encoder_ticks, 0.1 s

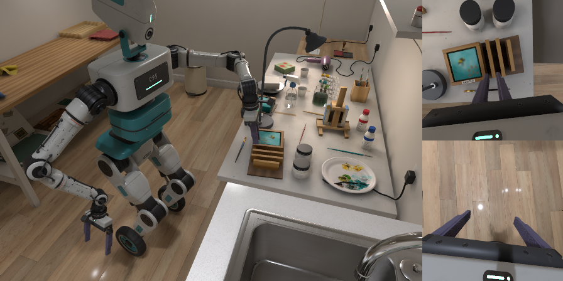R joints -27 53 -52 94 -4 -55 -20, 48 -427 430, 0 -34 -94, -100 0 0, 128. L joints 87 29 -84 85 -103 93 72, 555 157 857, 16 9 -98, 28 -96 -4, 21. Torso joints 283. Base. Camera 963 -838 1651, -43 67 -60, 85 53 -2
1736,2656,1458,3118,2006,1427,1820,128,3035,2375,1087,3017,870,3104,2866,21,283,0,0,2048

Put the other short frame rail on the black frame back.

1736,2656,1458,3118,2005,1427,1821,128,3035,2285,1083,2882,843,3069,2844,21,283,0,0,2048
